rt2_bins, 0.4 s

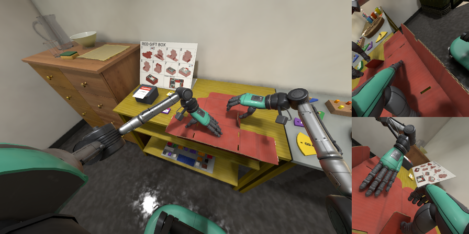R 639 -56 787, 15 33 -93, 18 92 35, 53, tips 15 12 124, 21 80 125, 4 80 125, -13 81 122, -27 83 109. L 524 95 723, 1 14 -99, -2 99 14, 96, tips 15 15 122, 27 -146 94, 4 -155 100, -17 -146 97, -39 -125 83. Base. Camera 166 33 1222, 60 30 -74, 37 -92 -8

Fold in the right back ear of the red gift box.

0 128 146 111 84 138 134 124 128 128 128 128 128 128 128 128 128 128 128 128 128 128 128 128 128 128 128 128 128 0 128 128 128 128 128 128 128 128 128 128 128 128 128 128 128 128 128 128
